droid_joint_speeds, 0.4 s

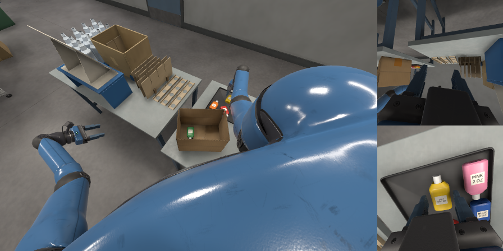R joints 47 45 43 0 -88 19, 490 -650 51, 0 0 -100, -91 -41 0, 56. L joints 23 38 49 54 -99 71, 638 263 116, 16 -81 -57, 99 9 14, 56. Torso joints 650. Base. Head -30 62. Camera 86 -32 797, 41 -24 -88, -50 -86 0

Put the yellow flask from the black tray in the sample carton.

[0.00, 0.10, -0.44, 0.00, 0.34, 0.00, 0.41, 0.00, 0.00, 0.00, 0.00, 0.00, 0.00, 0.40, 0.000, 0.000, 0.000, 0.000, 0.00, 0.00]
